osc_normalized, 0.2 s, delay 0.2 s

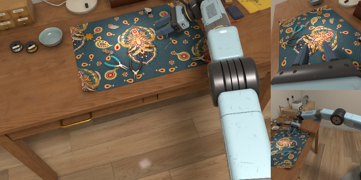R 774 -721 79, 74 42 -53, 49 -87 0, 45. Camera 383 13 873, 34 -45 -83, -86 -50 -8

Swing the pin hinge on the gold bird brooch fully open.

[0.000, 0.006, -0.005, 0.000, 0.000, 0.000, 0.20]
